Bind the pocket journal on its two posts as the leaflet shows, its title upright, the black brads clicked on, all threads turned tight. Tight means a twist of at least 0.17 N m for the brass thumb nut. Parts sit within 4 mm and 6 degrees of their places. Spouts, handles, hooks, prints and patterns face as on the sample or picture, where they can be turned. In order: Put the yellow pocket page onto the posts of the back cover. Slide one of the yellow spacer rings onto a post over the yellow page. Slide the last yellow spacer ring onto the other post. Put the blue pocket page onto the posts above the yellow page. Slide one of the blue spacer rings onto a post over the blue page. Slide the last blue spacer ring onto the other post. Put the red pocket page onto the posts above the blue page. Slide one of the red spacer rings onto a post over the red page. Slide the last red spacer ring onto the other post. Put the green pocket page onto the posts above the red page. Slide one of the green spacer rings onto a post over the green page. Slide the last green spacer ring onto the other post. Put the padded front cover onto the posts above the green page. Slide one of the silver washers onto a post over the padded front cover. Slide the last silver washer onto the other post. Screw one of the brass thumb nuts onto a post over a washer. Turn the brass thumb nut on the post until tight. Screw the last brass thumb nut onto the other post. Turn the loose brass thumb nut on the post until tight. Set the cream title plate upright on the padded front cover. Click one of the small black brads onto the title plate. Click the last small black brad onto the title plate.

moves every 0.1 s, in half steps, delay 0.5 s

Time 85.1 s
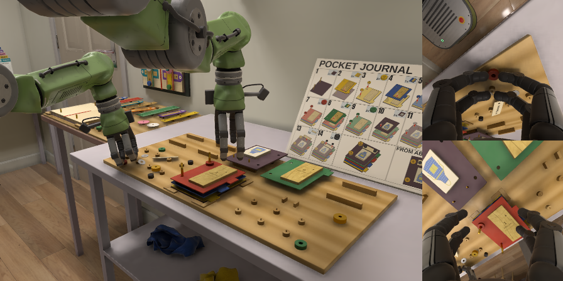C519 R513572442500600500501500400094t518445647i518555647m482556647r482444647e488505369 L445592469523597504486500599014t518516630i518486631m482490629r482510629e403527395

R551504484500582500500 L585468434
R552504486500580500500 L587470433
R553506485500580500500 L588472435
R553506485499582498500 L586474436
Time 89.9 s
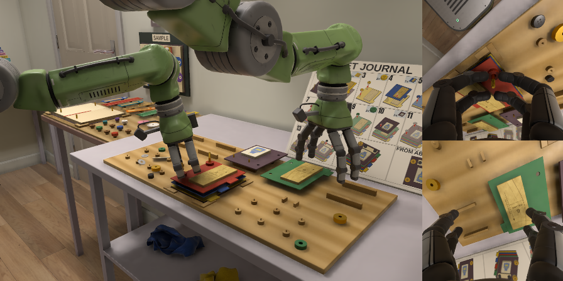C519 R565579429499600500459500591120t518432646i518568647m482568647r482432647e512508373 L489586434522597503486500599014t518516631i518486631m482490629r482510629e402527405

R476498519500574500500 L497466504i500494500m500491501r500509501
R476498522500578500500 L492460515r500508501
R476498519500578500500 L488462529500498500500m500496500
R478498519500570500500 L482470555500496500500m500498500
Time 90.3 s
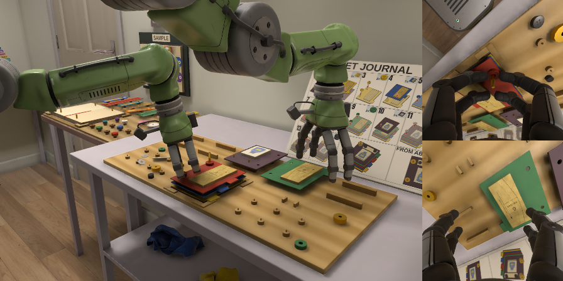C519 R563579431499600500478500598120t518432646i518568647m482568647r482432647e512508374 L489585434522597503486500599016t518517631i518485631m482489629r482511629e402527405

R482498517502560499500 L474482578500494500500
R486498512500546500500 L467496595500494500500
R489500506500532500500 L464508603501494502500
R495498503500516500500 L464516606501492502500
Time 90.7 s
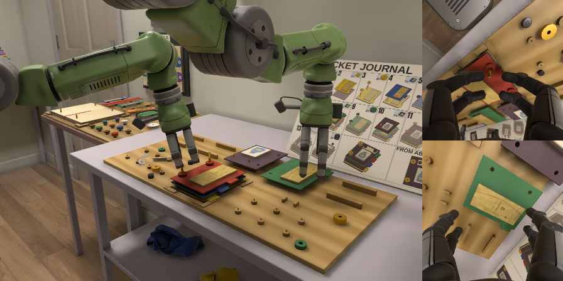C519 R559579435499600500532500595120t518432646i518568647m482568647r482432647e510509376 L488579436523597504486500599026t518522631i518479631m482480630r482520630e402527405

L463520608503492501500
L464524606503494501500
L464528603503494501500
L467526595503492501500
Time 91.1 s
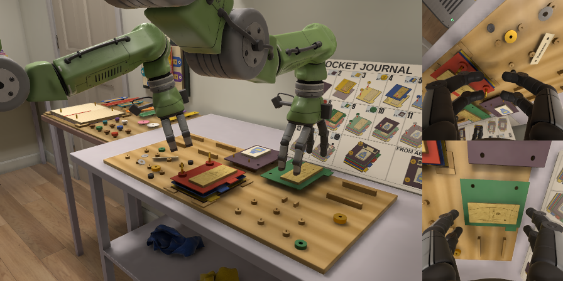C519 R555579438499600500567501575120t518432646i518568647m482568647r482432647e508510377 L482576454523597504482501598027t518522631i518479631m482479630r482521631e405526406

L471524581
L478518560503496501500
R499498498 L485512540
L493504520
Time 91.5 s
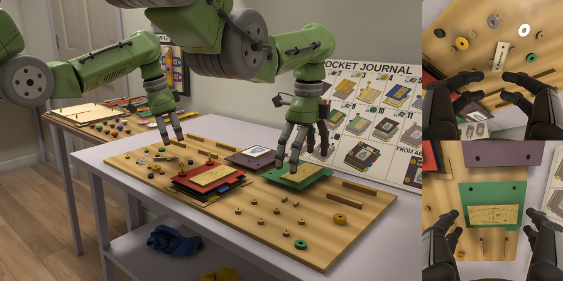C519 R555579438499600500570501571120t518432646i518568647m482568647r482432647e508510377 L475581477522597504477501597027t518522631i518479631m482479630r482521631e412527412

L498500505500498500500
hold
hold
hold
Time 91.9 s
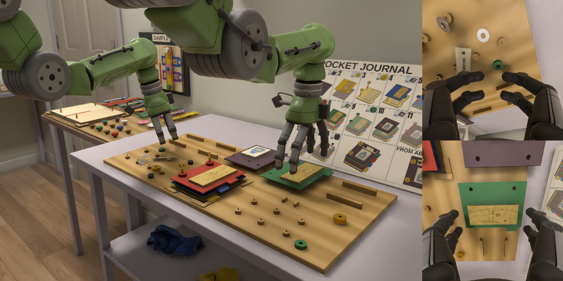C519 R555579439499600500570501572120t518432646i518568647m482568647r482432647e508510377 L469586492522597506474500597027t518522631i518479631m482479630r482521631e416526421

hold
L500498496
hold
hold
hold
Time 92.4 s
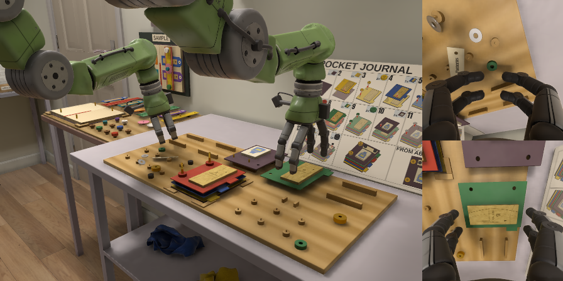C519 R555579439499600500570501572120t518432646i518568647m482568647r482432647e508510377 L469586494522597506473500596027t518522631i518479631m482479630r482521631e417526423

R499514498501500497500
R500526500
R497528499
R499522498
R499520498
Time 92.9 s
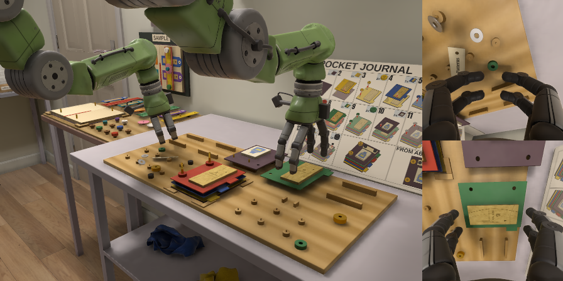C519 R555579439499600500570501572120t518432646i518568647m482568647r482432647e508510377 L469586494522597506473500596027t518522631i518479631m482479630r482521631e417526423

R499516498
hold
hold
hold
